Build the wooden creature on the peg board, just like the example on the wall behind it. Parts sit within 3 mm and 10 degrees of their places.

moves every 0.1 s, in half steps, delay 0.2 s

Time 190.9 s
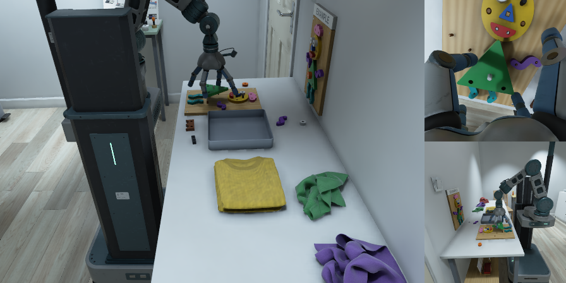C533 R495643576500600500454500411095t500446657i605500652m500561658r395500652e438534584

hold
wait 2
Ri503500498r496500498
Ri504500498
hold
Ri504500498r496500498
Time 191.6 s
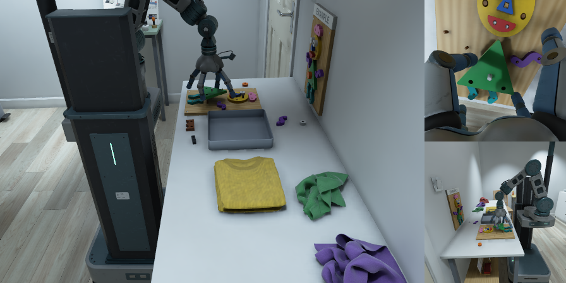C533 R494645575500600500452500412095t500446657i605500652m500561658r395500652e438534584

Ri504500498r496500498
Ri504500498
Ri502500499
Ri501500499r499500499
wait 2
R500502500500502500500
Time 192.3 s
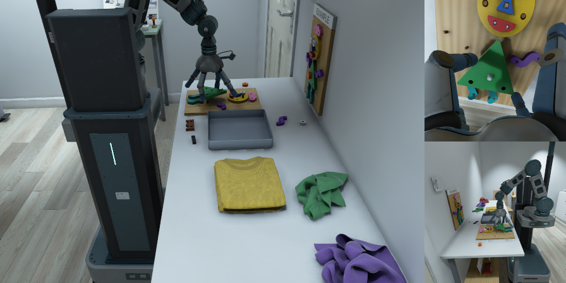C533 R494645575500600500452500412095t500446657i612500648m500561658r388500648e438534584

R502508502
R502512504500502500500
R502512504500502500500
R500510502502504500500
R500510502
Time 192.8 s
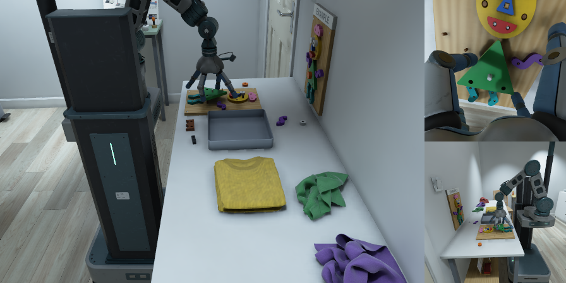C533 R494647576500600499451499413095t500446657i613500647m500561658r387500648e439535584

R502510500500502500500
R502512500
R500512500
R498510500
R500510500
